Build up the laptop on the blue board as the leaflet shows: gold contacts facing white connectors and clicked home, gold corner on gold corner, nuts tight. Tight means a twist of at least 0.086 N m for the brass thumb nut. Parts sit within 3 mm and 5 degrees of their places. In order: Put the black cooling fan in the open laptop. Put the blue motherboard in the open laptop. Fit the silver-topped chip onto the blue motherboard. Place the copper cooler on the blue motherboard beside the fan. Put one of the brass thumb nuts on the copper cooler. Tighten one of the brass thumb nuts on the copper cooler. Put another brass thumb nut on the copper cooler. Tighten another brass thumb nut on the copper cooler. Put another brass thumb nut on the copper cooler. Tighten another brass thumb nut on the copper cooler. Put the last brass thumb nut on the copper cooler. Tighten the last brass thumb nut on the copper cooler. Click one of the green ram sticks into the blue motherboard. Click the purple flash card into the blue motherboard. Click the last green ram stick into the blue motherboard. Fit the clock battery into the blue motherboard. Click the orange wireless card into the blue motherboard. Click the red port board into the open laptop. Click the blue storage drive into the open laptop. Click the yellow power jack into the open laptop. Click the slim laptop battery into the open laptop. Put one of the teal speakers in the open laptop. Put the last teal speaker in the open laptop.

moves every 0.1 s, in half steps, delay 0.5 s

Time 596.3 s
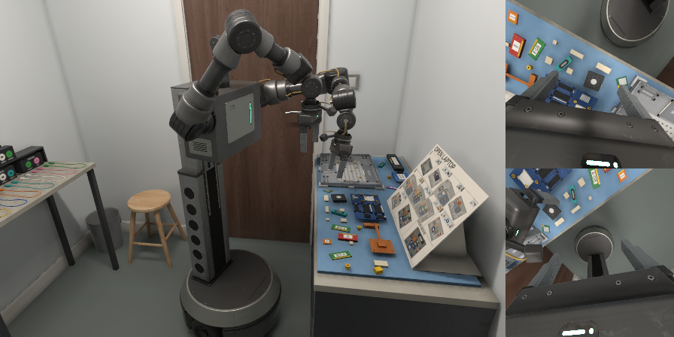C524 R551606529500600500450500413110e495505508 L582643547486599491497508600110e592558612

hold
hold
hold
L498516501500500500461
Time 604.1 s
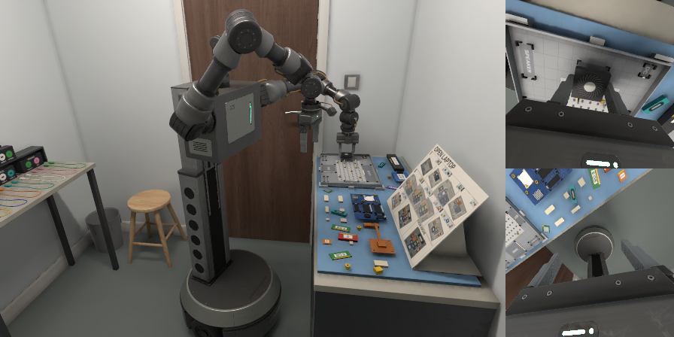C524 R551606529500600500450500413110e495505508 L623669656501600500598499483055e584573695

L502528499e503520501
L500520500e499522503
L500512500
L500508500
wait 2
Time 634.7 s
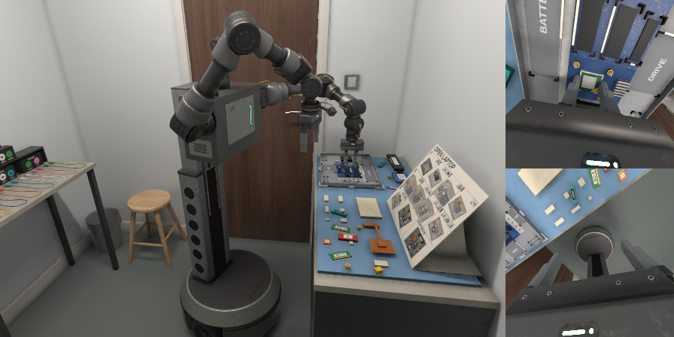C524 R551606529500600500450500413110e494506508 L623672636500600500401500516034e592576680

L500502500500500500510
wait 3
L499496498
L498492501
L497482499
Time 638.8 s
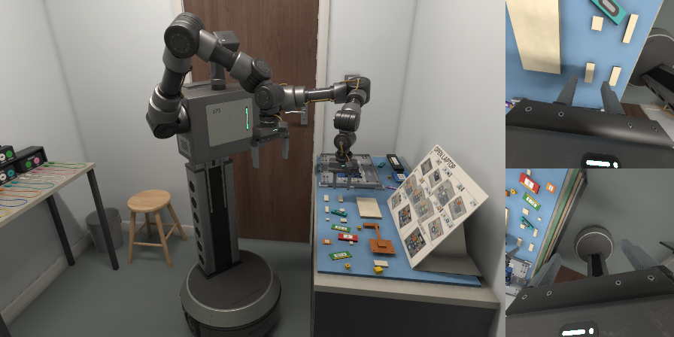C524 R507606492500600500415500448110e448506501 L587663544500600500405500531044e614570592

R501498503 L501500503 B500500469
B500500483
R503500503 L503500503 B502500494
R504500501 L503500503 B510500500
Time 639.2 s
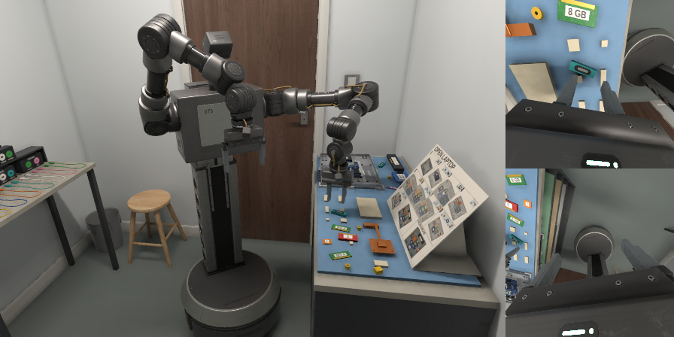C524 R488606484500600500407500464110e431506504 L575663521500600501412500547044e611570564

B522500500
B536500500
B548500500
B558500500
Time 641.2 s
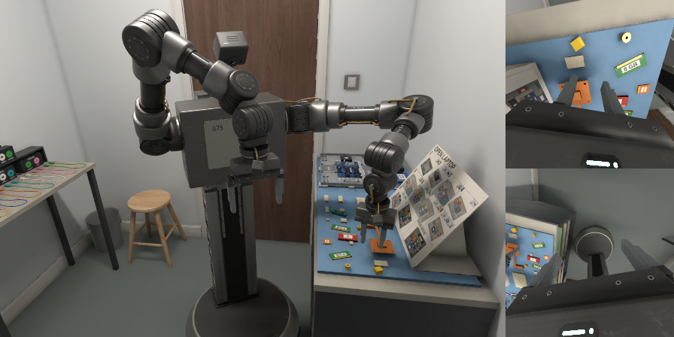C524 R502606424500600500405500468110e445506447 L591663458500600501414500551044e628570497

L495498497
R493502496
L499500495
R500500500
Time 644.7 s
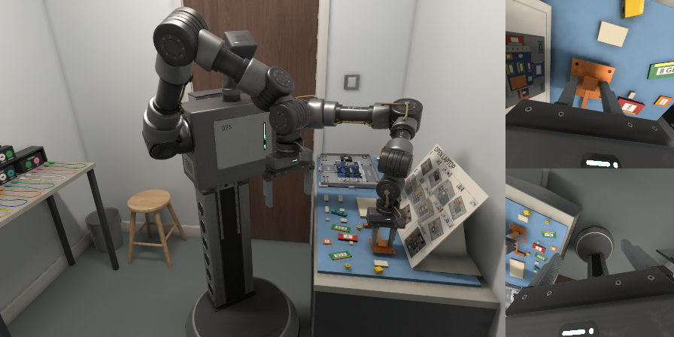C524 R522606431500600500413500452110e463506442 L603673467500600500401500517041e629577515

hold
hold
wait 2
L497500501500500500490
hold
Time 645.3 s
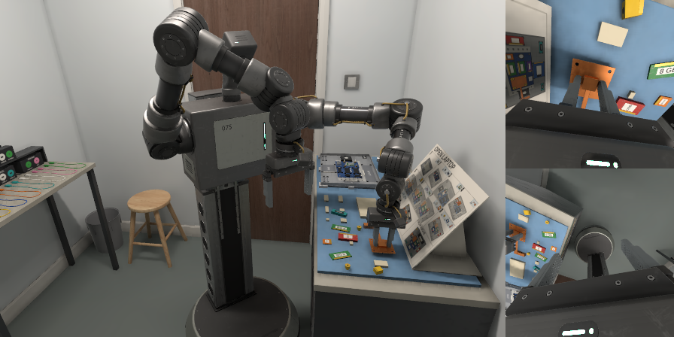C524 R522606431500600500413500452110e463506442 L603673467500600500401500517025e629577515

hold
L500500500
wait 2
L500496500
L498490499
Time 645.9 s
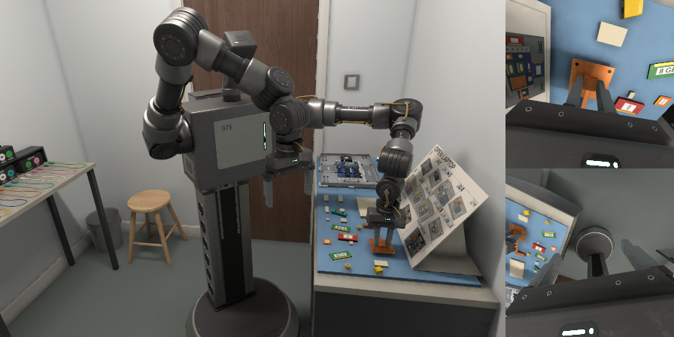C524 R522606431500600500413500452110e463506442 L603673467500600500401500517025e629577515

L498478499
L499464502e497474501
L502452508500504500500e502464513
L506446517500508500500
L512452538500516500500
L521466555503522499500
L525482567502526501500
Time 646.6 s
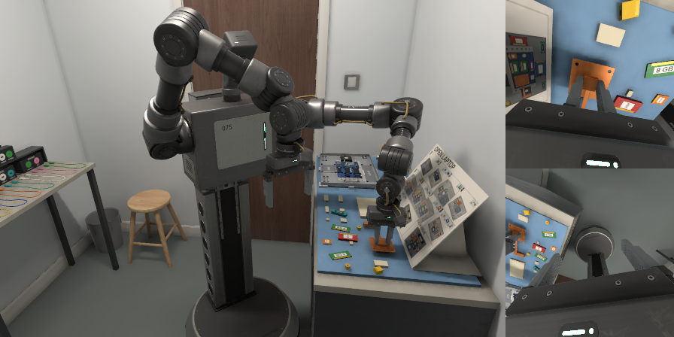C524 R522606431500600500413500452110e463506442 L603670467500600499401500517025e629576516

L524490568502528501500
L519498558500524500500
L515498542501516498500
L509500524501510498500
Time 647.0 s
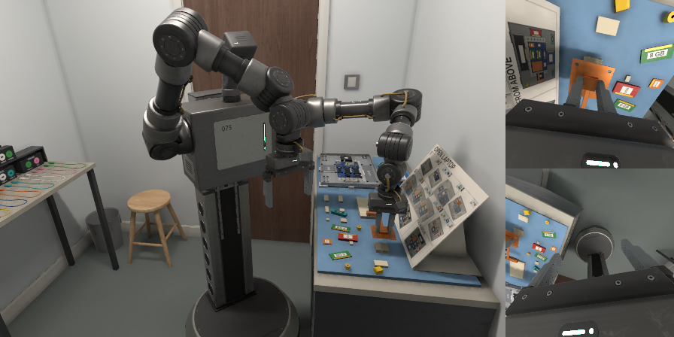C524 R522606431500600500413500452110e462506443 L605660473500600499404500527025e631569524

L504498512
L501500505
hold
hold
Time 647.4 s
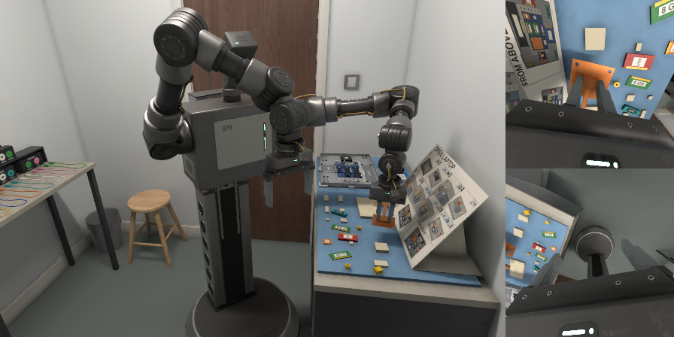C524 R522606431500600500413500452110e462506442 L609659484499600499409500541025e634569534

hold
hold
B500500506
L500498500 B500500516
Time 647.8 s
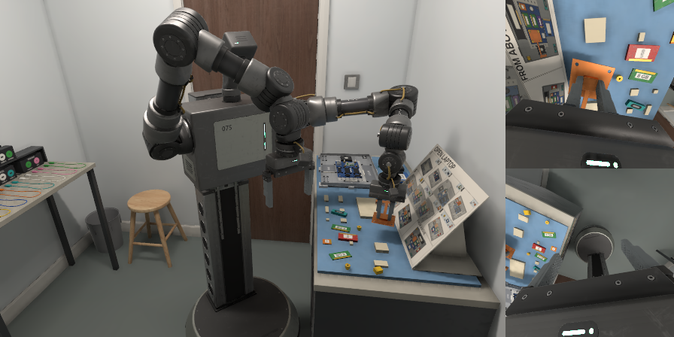C524 R522606431500600500413500452110e462506443 L610659486500600499410500544025e634569538

B500500529
L502498504 B500500540
R502500504 B500500551
B500500560
R502500501 B500500569
R502498501 L500498503 B500500575
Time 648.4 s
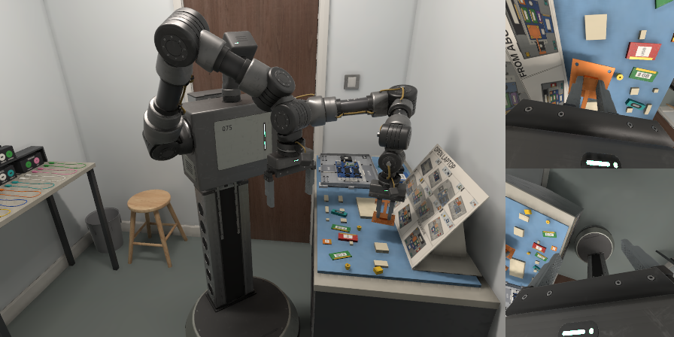C524 R524606432500600500414500449110e466506442 L611659490500600500409500541025e634569544

B500500579
B500500582
L498500501 B500500583
B500500582
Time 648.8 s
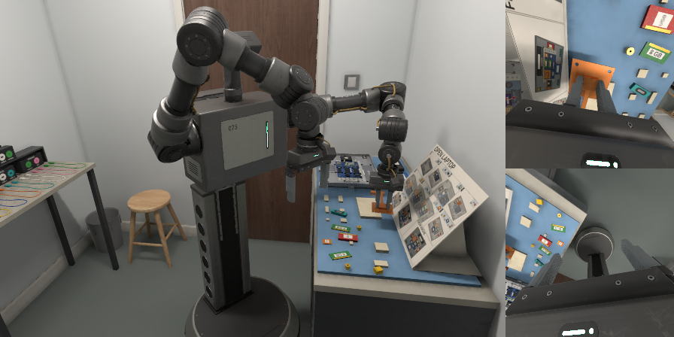C524 R540606441500600500423500437110e482506442 L617659511500600500404500527025e631569570

B500500580
B500500574
B500500569
B500500561
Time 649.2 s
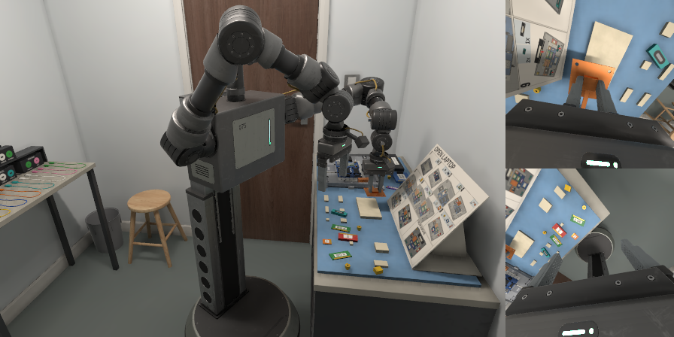C524 R558606456500600500437500423110e498506444 L619659540500600500400500508025e622569597

B500500551
L499498496 B500500542
R499500496 B500500530
B500500518
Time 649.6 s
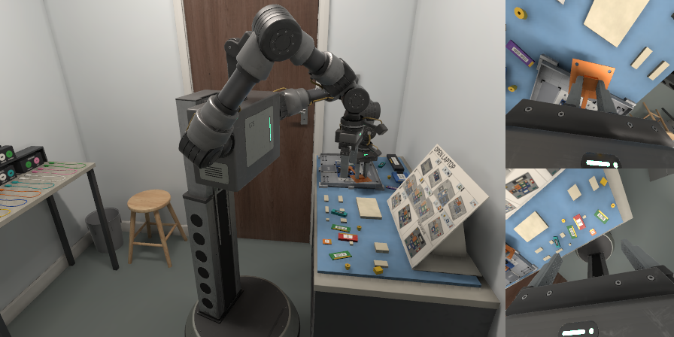C524 R573606477500600500456500410110e518506452 L614659572500600499401500485025e605570628

R499500496
R497500497 L501498496
hold
R500500498
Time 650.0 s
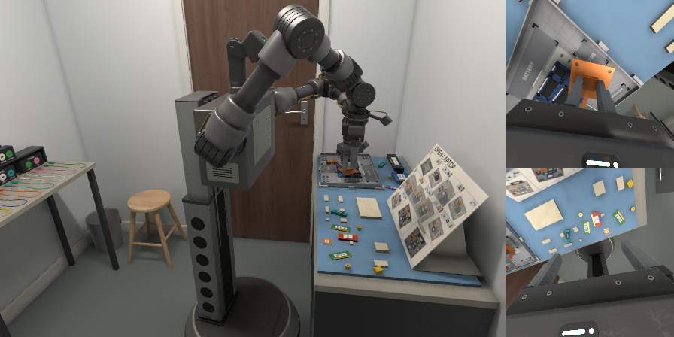C524 R582606494500600500471500404110e532506461 L606659595500600499405500468025e587570649

hold
hold
hold
hold
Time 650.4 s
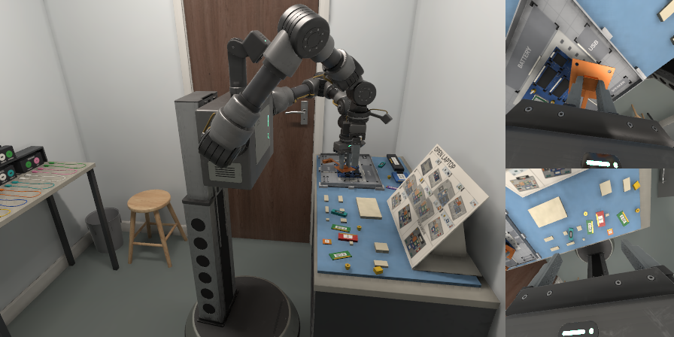C524 R583606496500600500473500404110e533506461 L605659597500600499406500467025e585570650

L505498513500506500500e495492503
L513498530500512500500e485486516
L523500554500520500500e475490531
L532502573500526500500e468498539
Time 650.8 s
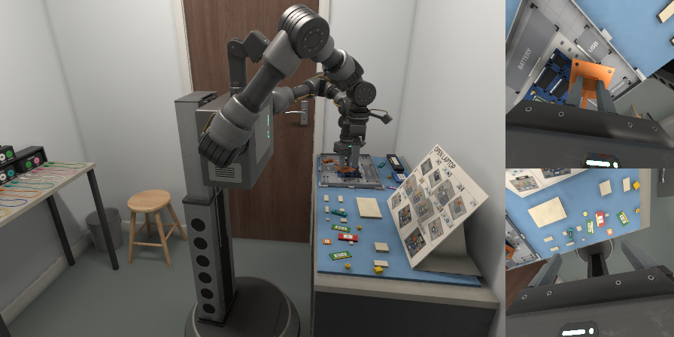C524 R583606495500600500473500404110e533506461 L605659597500600500406500467025e586570650

L541502591502532500500
L545502600502536500500
L547502602502538500500
L544502598502538500500
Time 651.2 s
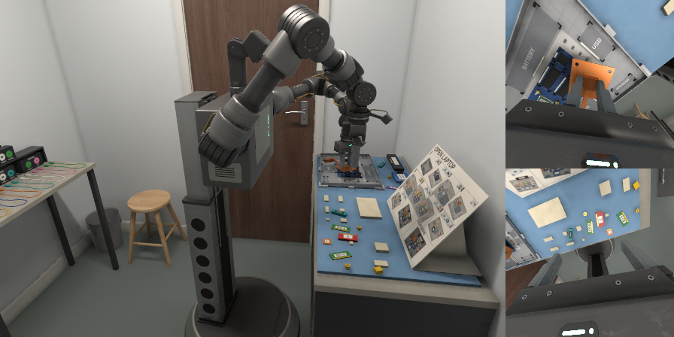C524 R583606495500600500473500404110e533506461 L607659600500600499404500472025e584568651

L537504584502532500500
L530506565502524500500
L520512540502516500500
L511518522
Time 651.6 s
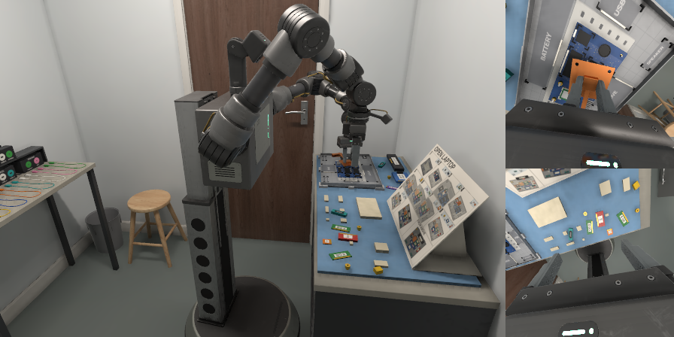C524 R583606495500600500473500404110e533506461 L615660618500600499400500494025e578569659

L502518508502504500500
L500512502
L500506498
hold
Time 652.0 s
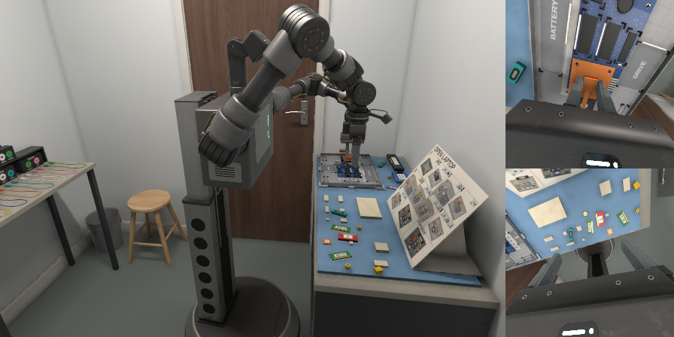C524 R583606495500600500473500404110e533506461 L623662635500600499401500516025e574571663

hold
hold
hold
L500500500
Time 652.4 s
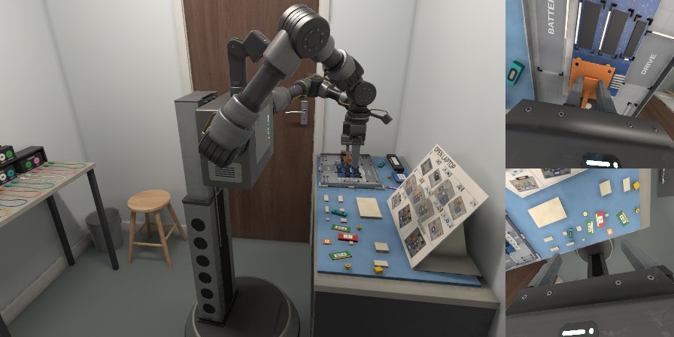C524 R583606495500600500473500404110e533506461 L623665636500600500402500518025e574572663

L500504500
L500510500
L498512499500500498500
L498510499
L498510499
L500510500
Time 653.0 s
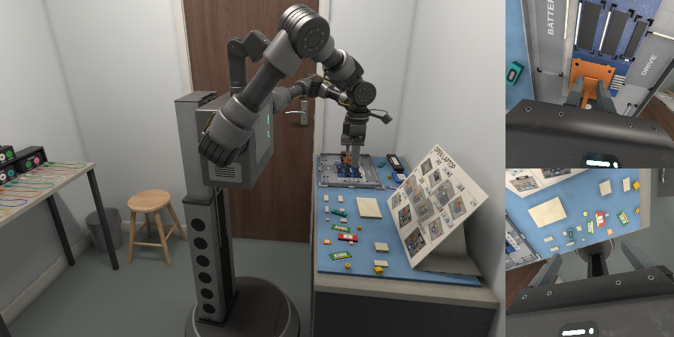C524 R583606495500600500473500404110e533506461 L623665635500600500402500517025e574573663

L500510500
L502506500
hold
hold
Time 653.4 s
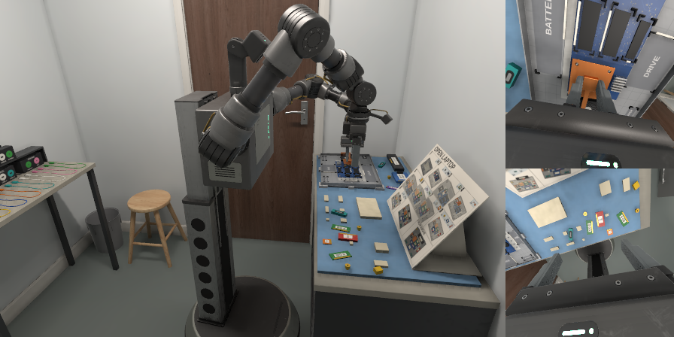C524 R583606495500600500473500404110e533506461 L623668635501600499402501517025e574574663

hold
hold
hold
hold
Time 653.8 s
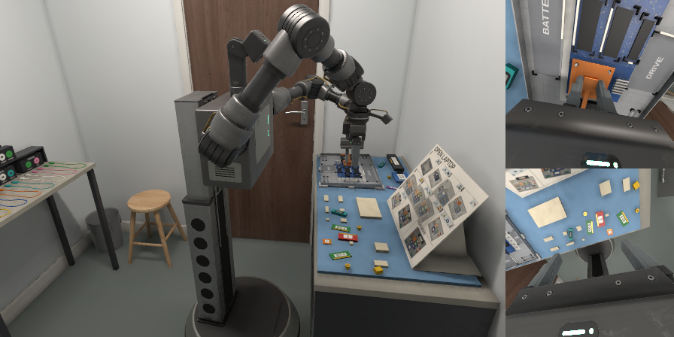C524 R583606495500600500473500404110e533506461 L623670635500600499402500517025e575574663

L500502500498500500513
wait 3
L498496500
L500492498502500500500
L501484498
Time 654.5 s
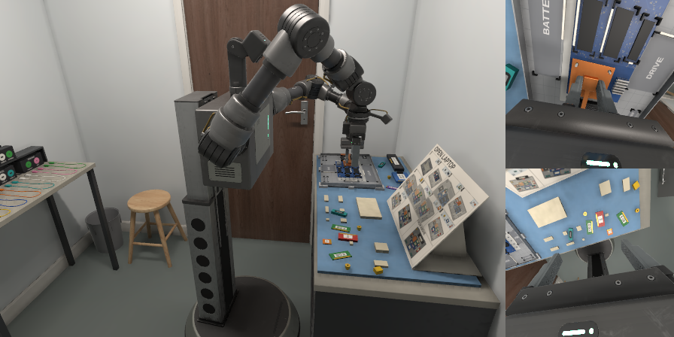C524 R582606495500600500473500404110e533506461 L623670635500600499402500517038e575575663

L503474495502496500500
L510470489500486500500
L523474476500472500500
L538482462500454500500
L552492450500440500500
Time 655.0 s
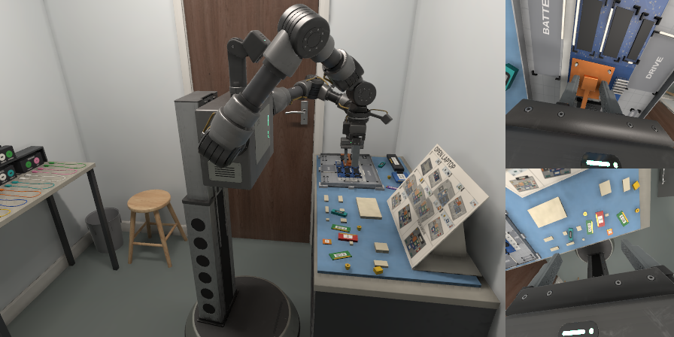C524 R583606495500600500473500404110e533506461 L623669635500600499402500517038e575574663

L562500442500428500500e556498435
L565502435500422500500
L566502435500418500500
L566502435500418500500
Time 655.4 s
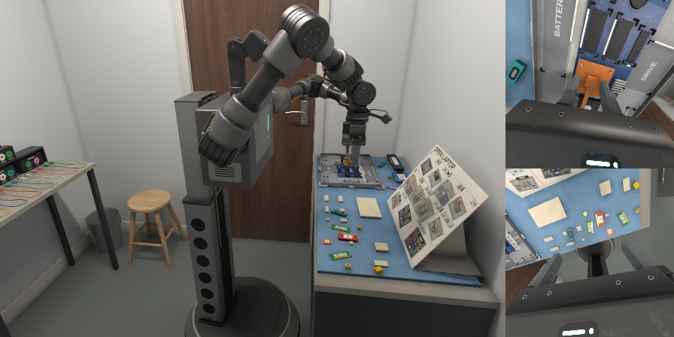C524 R582606495500600500473500404110e533506461 L626664632501600499400501505038e578572660

L566502435500418500500
L566502433500420500500
L563504437500424500500e542510403
L555504446500432500500e535508405
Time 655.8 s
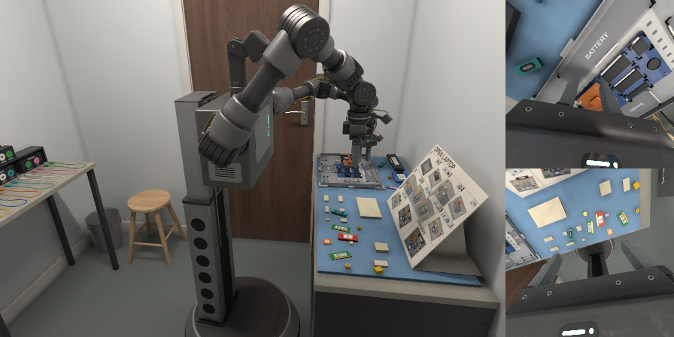C524 R583606495500600500473500404110e533506461 L638664620500600500410500456038e589573646

L545504456502446500500e529508417
L533506467500460500500
L520512481500476500500
L511510493500488498500
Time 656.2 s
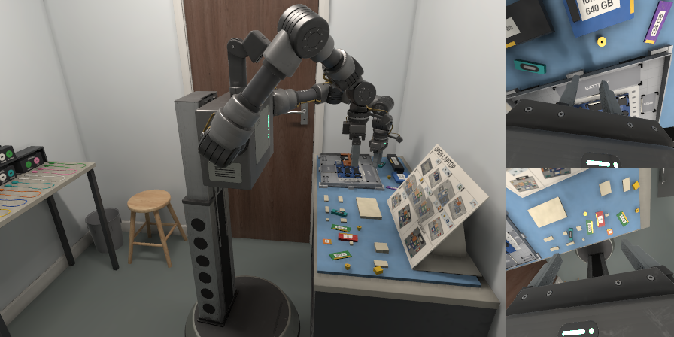C524 R583606495500600500473500404110e533506461 L651664607500600500447500415038e599576627

L502508500
hold
L500500500500500500500
L500500500
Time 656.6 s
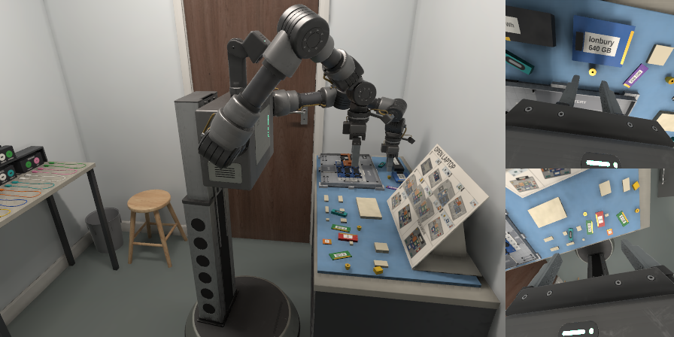C524 R582606495500600500473500404110e533506461 L660665599499600500480500402038e603579612

hold
hold
hold
L498508500500500500493
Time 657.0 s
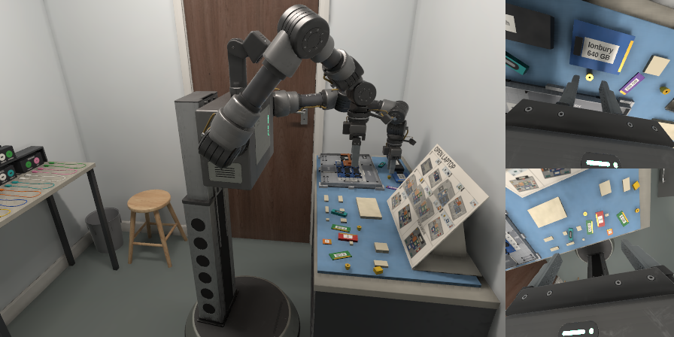C524 R583606495500600500473500404110e533506461 L660667599500600500483500402038e603580613

L496518499
L496526499
L498526500
L498524500
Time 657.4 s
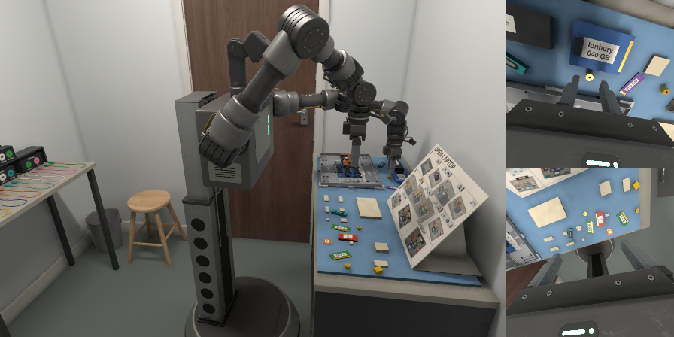C524 R583606495500600500473500404110e533506461 L660667599500600500483500402038e603580612

L500520500
L500512498
L500508500
hold
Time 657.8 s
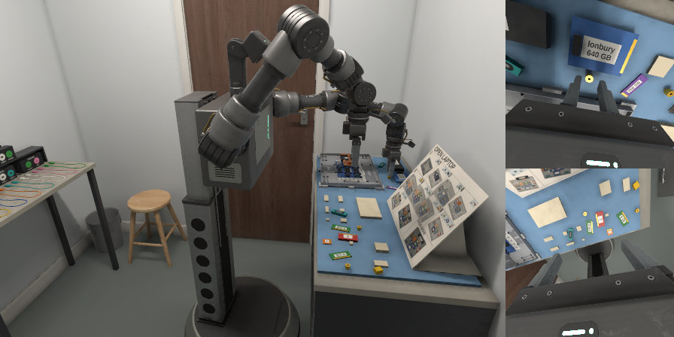C524 R583606495500600500473500404110e533506461 L660671599500600500483500402031e603583613

hold
hold
hold
hold
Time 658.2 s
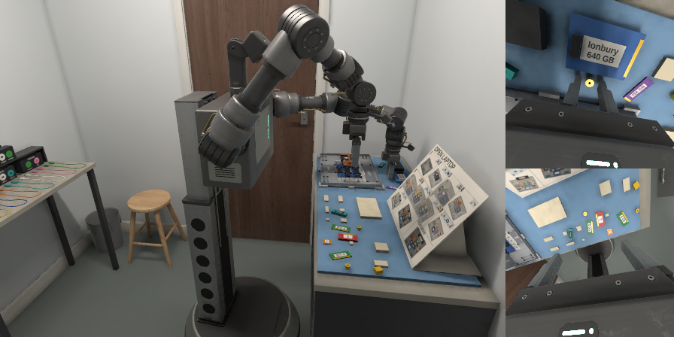C524 R583606495500600500473500404110e533506461 L660674599500600500483500402031e603585612

L500498498500500500481
hold
hold
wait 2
L500500500500500500496
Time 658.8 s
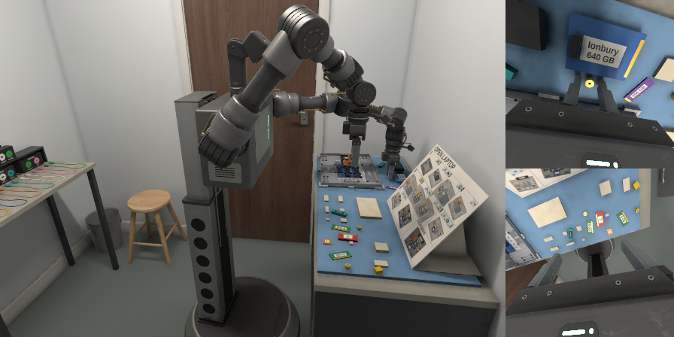C524 R583606495500600500473500404110e533506461 L660674599500600500483500402031e603585612

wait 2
L500496500
L500490498
L500476498
L498464500
L492450510500494500500
L485442522500488500500e490454544
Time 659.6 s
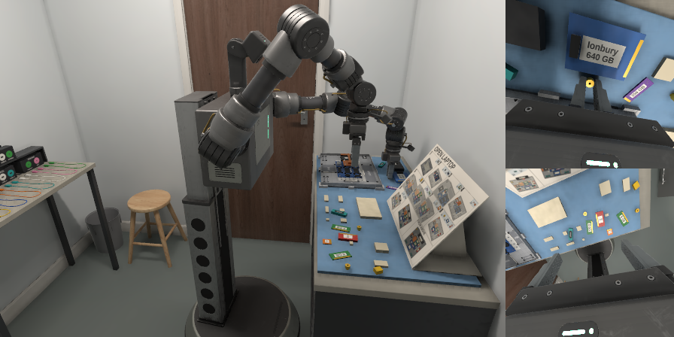C524 R583606495500600500473500404110e533506461 L660674598500600500483500402015e603585612

L470452544500476500500e479452567
L456468564500466500500e468464590
L444484582500456500500e459476603
L438492591499452502500e451484604
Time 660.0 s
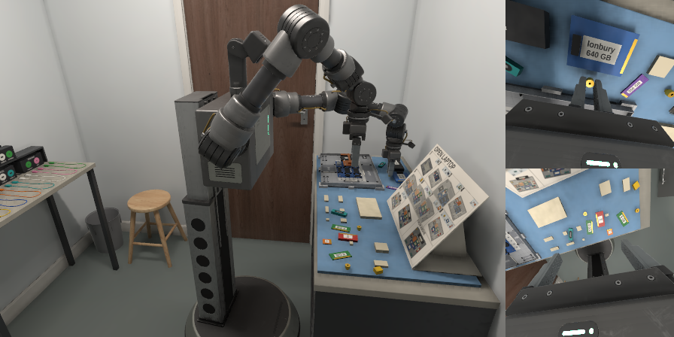C524 R583606495500600500473500404110e533506461 L660668599500600500484500401015e603580614

L436496594499450502500
L436498592500450500500
L441498586500452500500
L446498581500456500500
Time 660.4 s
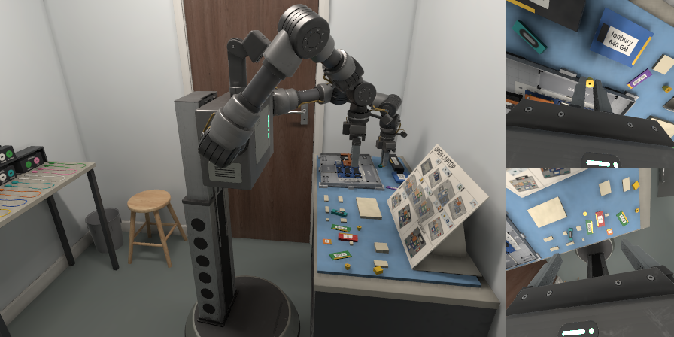C524 R583606495500600500473500404110e533506461 L652661610501600500505500400015e597573631

L453500569500462502500
L462502555500470502500
L475508535500480500500
L488512519500488500500
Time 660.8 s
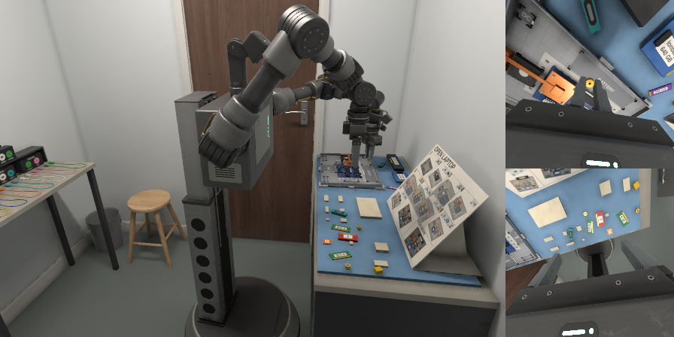C524 R583606495500600500473500404110e533506461 L639660629500600500539500408015e586573651

L496514507
L498512500
hold
hold
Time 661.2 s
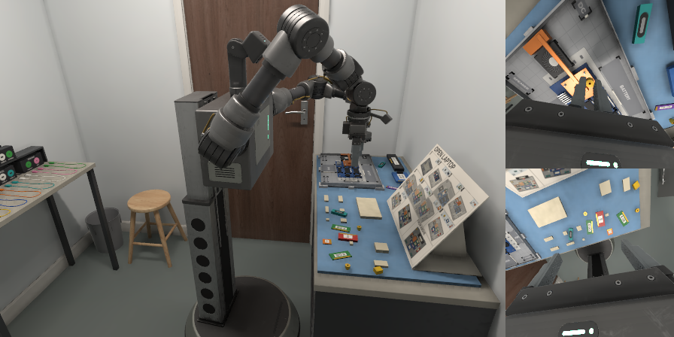C524 R583606495500600500473500404110e533506461 L632661640500600500558500418015e578575660

hold
hold
hold
L500508500
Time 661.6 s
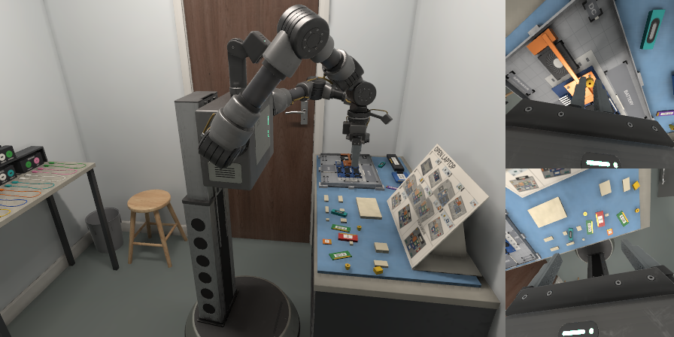C524 R583606495500600500473500404110e533506461 L631663641500600500560500420015e577576661

L500516500
L500520500
L502514500
L500510500
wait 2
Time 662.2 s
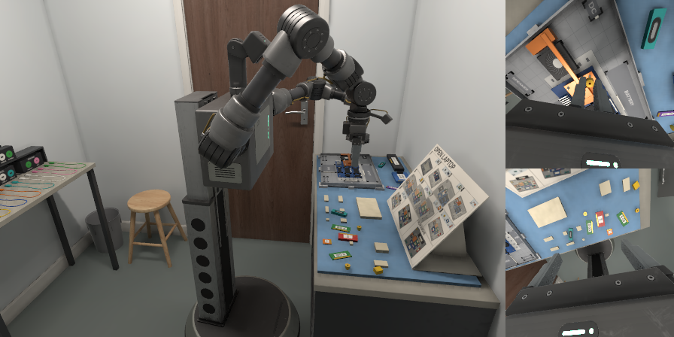C524 R583606495500600500473500404110e533506461 L631664641499600500560500420015e577576661

hold
hold
hold
hold
